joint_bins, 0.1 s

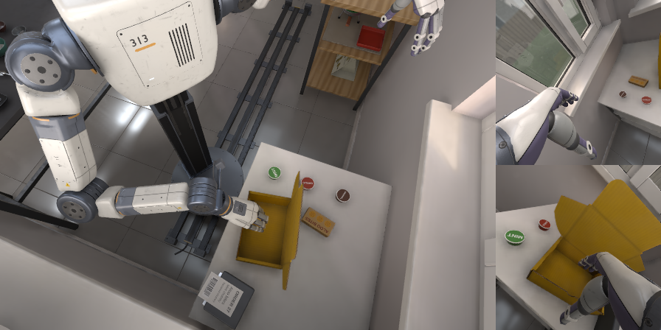R joints 25 26 -53 109 28 -65 12, 457 -15 130, 0 0 -100, 70 71 0, 96, tips 15 -10 124, 21 104 125, 4 105 125, -13 105 122, -28 103 103. L joints -17 69 61 118 82 -100 9, 374 500 487, 0 0 -100, -100 1 0, 96, tips 15 10 124, 21 -104 125, 4 -105 125, -13 -105 122, -28 -103 103. Torso joints 875. Base. Camera 609 -113 923, -33 23 -91, 57 82 0

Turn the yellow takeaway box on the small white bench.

126 128 128 127 125 130 129 202 128 130 128 128 125 128 128 127 128 128 127 128 128 128 128 127 124 119 131 128 139 123 223 128 116 130 128 134 129 128 133 128 128 131 128 128 131 129 128 128 128 128
